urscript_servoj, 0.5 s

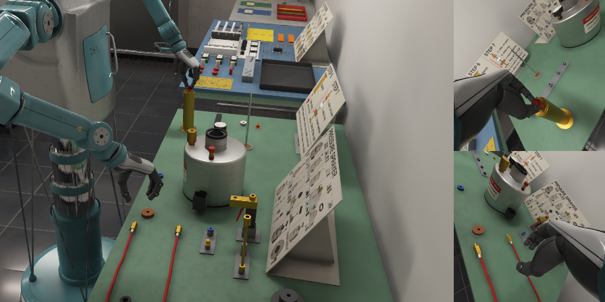R joints 4 88 -44 122 40 -21 30, 332 -346 180, 0 0 -100, 87 50 0, 40, tips 15 19 124, 24 74 125, 6 74 125. L joints -2 100 -44 115 20 -6 63, 333 429 196, 1 -1 -100, -94 34 -2, 3, tips 15 -33 124, 16 -58 125, 6 -45 65. Torso joints 394. Base. Camera 607 -1321 868, -5 88 -48, 99 10 6
servoj([0.0737, 1.5277, -0.7612, 2.1310, 0.6925, -0.3676, 0.5217]) # right
rq_move(148) # right
set_thumb([0.015, 0.019, 0.124]) # right
set_index([0.024, 0.074, 0.125]) # right
set_middle([0.006, 0.074, 0.125]) # right
servoj([-0.0406, 1.7447, -0.7618, 2.0104, 0.3449, -0.1002, 1.0912]) # left
rq_move(247) # left
set_thumb([0.015, -0.033, 0.124]) # left
set_index([0.016, -0.058, 0.125]) # left
set_middle([0.006, -0.045, 0.065]) # left
set_torso([0.394])
set_base([0.000, 0.000, 0.0000])

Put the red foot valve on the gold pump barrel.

servoj([0.0734, 1.5280, -0.7609, 2.1321, 0.6906, -0.3684, 0.5238]) # right
set_thumb([0.015, 0.018, 0.124]) # right
servoj([0.0335, 1.7224, -0.8407, 1.9892, 0.3175, -0.0715, 1.1022]) # left
rq_move(255) # left
set_thumb([0.016, -0.041, 0.123]) # left
set_index([0.017, -0.051, 0.123]) # left
